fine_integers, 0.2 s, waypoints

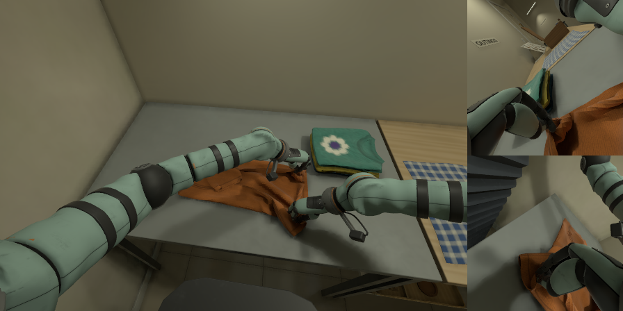R 370 -137 21, 0 0 -100, 14 99 0, 0, tips 14 40 101, 19 47 105, 5 45 104. L 523 -137 45, 8 -22 -97, -32 92 -24, 0, tips 8 -43 101, 16 -28 97, 9 -49 106. Base. Head 8 46. Camera 121 10 597, 62 10 -78, 14 -99 -1
36998,-13730,2127,2146,31314,-9,0,1359,3981,10119,1897,4719,10521,460,4547,10388,52263,-13722,4476,-5159,30304,-3653,0,800,-4275,10076,1636,-2848,9683,874,-4903,10613,0,0,0,1392,8033

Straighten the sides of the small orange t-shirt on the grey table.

36989,-13730,2122,2152,31316,-6,0,1769,6599,8401,1556,2301,9143,429,3626,9856,51152,-13792,3423,-4597,30502,-3658,0,1762,-6885,8256,1639,-2490,9462,389,-3314,9871,-3,-13,-3,1377,8033
